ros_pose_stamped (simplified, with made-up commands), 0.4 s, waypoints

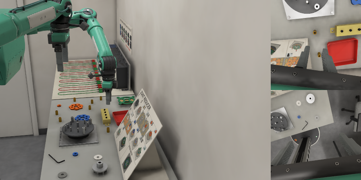R 410 -289 509, 0 0 -100, 0 -100 0, 110. L 567 91 187, -1 1 -100, 15 99 0, 30. Base. Camera 609 -1414 843, 6 93 -37, 100 -6 1
right_pose: {position: {x: 0.4102, y: -0.2890, z: 0.5093}, orientation: {x: -1.000, y: 0.000, z: 0.001, w: 0.001}}
right_gripper: {position: 0.1100}
left_pose: {position: {x: 0.5675, y: 0.0913, z: 0.1868}, orientation: {x: -0.073, y: -0.997, z: -0.003, w: 0.004}}
left_gripper: {position: 0.0296}
base: {forward: 0.0000, left: 0.0000, turn_left: 0.000}

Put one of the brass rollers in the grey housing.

right_pose: {position: {x: 0.4103, y: -0.2891, z: 0.5093}, orientation: {x: -1.000, y: 0.000, z: 0.001, w: 0.000}}
left_pose: {position: {x: 0.5616, y: 0.0875, z: 0.0186}, orientation: {x: -0.086, y: -0.996, z: 0.001, w: 0.004}}
base: {forward: 0.0000, left: 0.0000, turn_left: -0.001}
